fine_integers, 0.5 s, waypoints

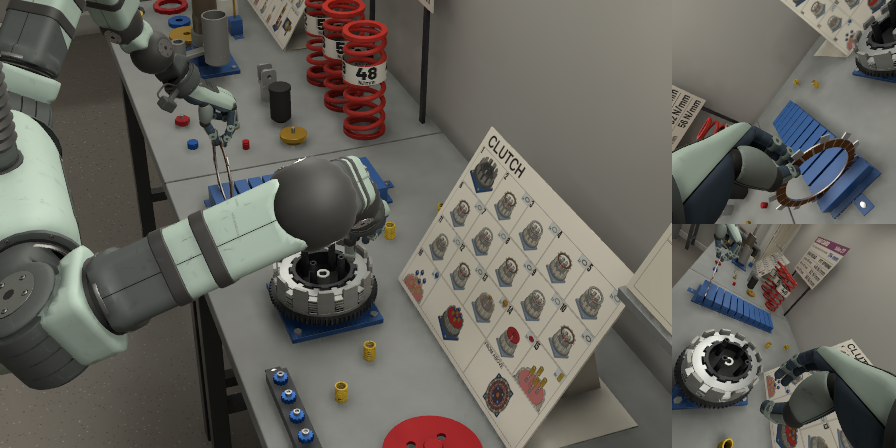R 511 68 192, -3 18 -98, 64 76 13, 30, tips 13 18 104, 20 60 105, 5 61 105, -8 34 56. L 411 479 163, 1 2 -100, -100 1 0, 0, tips 13 -33 104, 20 -43 105, 6 -43 105, -8 -35 47. Base. Camera 99 -1050 1054, 27 78 -57, 94 -33 -1
51069,6804,19158,-10252,-28662,-2526,2956,1271,1817,10434,1958,6006,10506,512,6059,10504,-835,3390,5587,41128,47884,16312,-22006,22222,113,0,1265,-3349,10398,2004,-4291,10507,555,-4289,10476,-827,-3464,4740,0,0,0

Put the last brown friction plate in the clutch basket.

51019,6777,19187,-10252,-28664,-2534,2955,1285,1844,10420,1956,6013,10504,509,6060,10484,-836,3466,5545,41047,45093,22281,-22014,22230,115,50,1762,-6547,8499,1514,-2633,9644,332,-2700,9481,-827,-3562,4646,-10,-2,0
